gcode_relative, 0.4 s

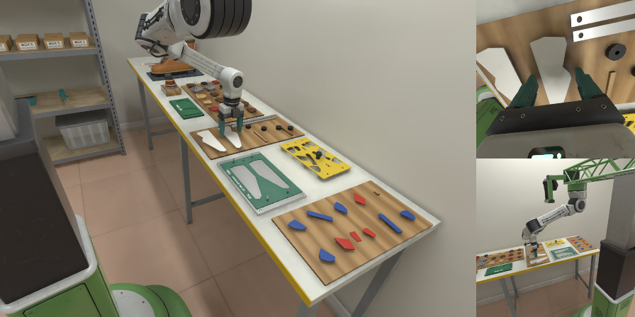R 608 333 886, 0 0 -100, 99 -11 0, 74. Base. Camera 20 -512 1450, 50 66 -57, 82 -57 5

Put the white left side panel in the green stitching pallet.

G91 G1 X0.4 Y0.3 Z-6.4
